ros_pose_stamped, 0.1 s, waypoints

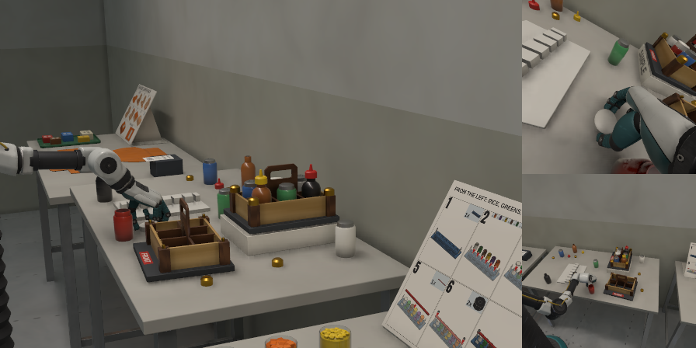R 440 -509 866, 7 18 -98, 94 -34 0, 46, tips 15 15 124, 24 76 125, 6 75 125, -10 40 66, -21 39 60. Base. Camera -310 -2244 1431, 53 82 -23, 84 -55 -2
pose: {position: {x: 0.4400, y: -0.5088, z: 0.8662}, orientation: {x: -0.816, y: -0.571, z: -0.078, w: 0.054}}
gripper: {position: 0.0461}
thumb: {thumb_x: 0.0149, thumb_y: 0.0146, thumb_z: 0.1244}
index: {index_x: 0.0242, index_y: 0.0762, index_z: 0.1254}
middle: {middle_x: 0.0063, middle_y: 0.0752, middle_z: 0.1248}
ring: {ring_x: -0.0097, ring_y: 0.0401, ring_z: 0.0660}
little: {little_x: -0.0213, little_y: 0.0388, little_z: 0.0597}
base: {forward: 0.0000, left: 0.0000, turn_left: 0.000}

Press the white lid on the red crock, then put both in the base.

pose: {position: {x: 0.4406, y: -0.5082, z: 0.8661}, orientation: {x: -0.813, y: -0.574, z: -0.081, w: 0.053}}
gripper: {position: 0.0429}
thumb: {thumb_x: 0.0154, thumb_y: 0.0199, thumb_z: 0.1239}
index: {index_x: 0.0230, index_y: 0.0734, index_z: 0.1249}
middle: {middle_x: 0.0063, middle_y: 0.0736, middle_z: 0.1249}
ring: {ring_x: -0.0097, ring_y: 0.0398, ring_z: 0.0657}
little: {little_x: -0.0212, little_y: 0.0389, little_z: 0.0597}
base: {forward: 0.0000, left: -0.0003, turn_left: 0.000}
